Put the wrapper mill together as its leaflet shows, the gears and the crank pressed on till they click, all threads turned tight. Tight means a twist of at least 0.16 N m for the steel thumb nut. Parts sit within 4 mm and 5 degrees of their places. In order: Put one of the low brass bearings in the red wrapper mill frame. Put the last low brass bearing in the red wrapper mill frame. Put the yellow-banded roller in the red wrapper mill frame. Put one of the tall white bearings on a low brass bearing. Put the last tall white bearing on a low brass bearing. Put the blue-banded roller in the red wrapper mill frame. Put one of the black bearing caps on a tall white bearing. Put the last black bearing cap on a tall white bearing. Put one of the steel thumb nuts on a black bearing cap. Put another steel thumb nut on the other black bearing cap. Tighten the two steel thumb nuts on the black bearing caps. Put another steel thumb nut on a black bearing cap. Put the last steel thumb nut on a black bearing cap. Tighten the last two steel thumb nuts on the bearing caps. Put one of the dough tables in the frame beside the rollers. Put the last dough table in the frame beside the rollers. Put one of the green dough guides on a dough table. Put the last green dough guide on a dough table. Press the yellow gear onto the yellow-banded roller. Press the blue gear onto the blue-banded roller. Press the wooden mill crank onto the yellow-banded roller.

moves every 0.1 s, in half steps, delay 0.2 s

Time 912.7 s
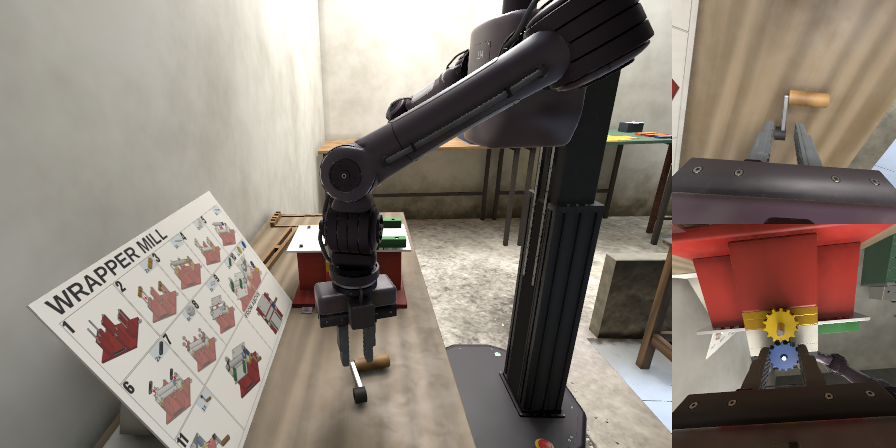C520 R512579480493500400600500493034e564524587 L508601363500600500598500520026e571492355

hold
hold
hold
hold
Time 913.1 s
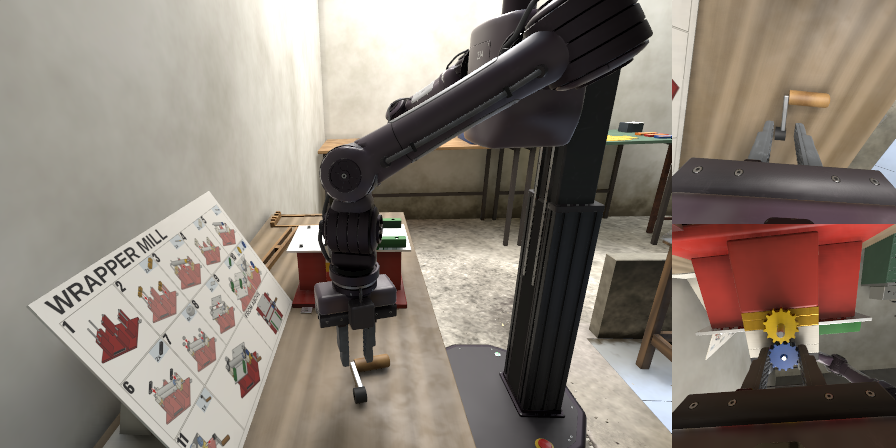C520 R512579478493500400600500493047e563525587 L508601362500600500598500520026e571492355

R501500502
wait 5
R501498502
hold
hold
R501498502 L501512502
L503528503500502500500e485516509
